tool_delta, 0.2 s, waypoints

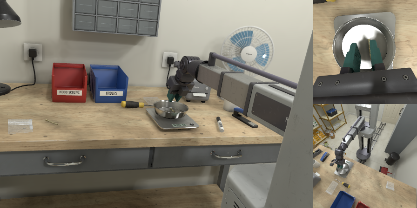R 117 399 1249, -22 87 45, 90 0 44, 22. Base. Camera 498, 4 33 94, 99 -11 0

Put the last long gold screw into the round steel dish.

R505452501504501494512 B500500500
